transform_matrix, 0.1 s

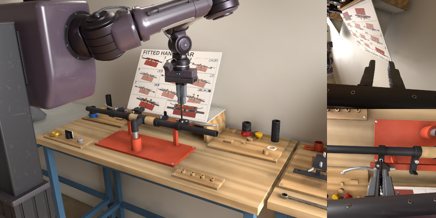R 464 -216 203, 0 0 -100, -12 99 0, 4. L 516 311 251, 61 -79 -8, 79 61 0, 25. Base. Camera -479 -784 545, 78 54 -32, 55 -83 -5
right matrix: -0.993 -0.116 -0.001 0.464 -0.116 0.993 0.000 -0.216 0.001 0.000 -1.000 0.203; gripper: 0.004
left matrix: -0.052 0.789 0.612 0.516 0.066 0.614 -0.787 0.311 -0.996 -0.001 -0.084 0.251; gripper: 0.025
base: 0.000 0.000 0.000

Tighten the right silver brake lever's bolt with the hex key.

right matrix: -0.990 0.144 -0.001 0.465 0.144 0.990 -0.001 -0.217 0.001 -0.001 -1.000 0.207; gripper: 0.000
left matrix: -0.052 0.789 0.612 0.516 0.065 0.614 -0.786 0.311 -0.996 -0.001 -0.084 0.251
